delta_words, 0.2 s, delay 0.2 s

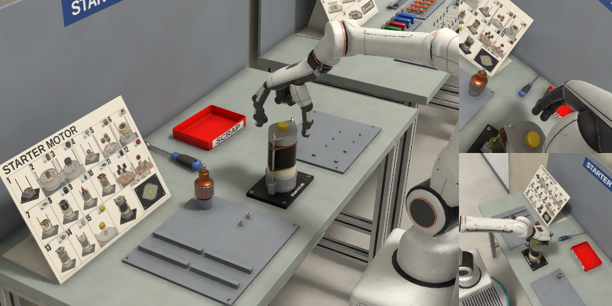R 142 911 1663, 0 100 0, -86 0 51, 106, tips 21 3 176, 34 131 178, 9 131 178, -14 57 93, -30 55 84. Base. Camera 1109, 0 51 86, 100 0 0

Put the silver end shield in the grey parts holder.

R left 1 down 16 tipaway 0 close 20t500510500i500490500m500490500r500500500l500500500 B500500500
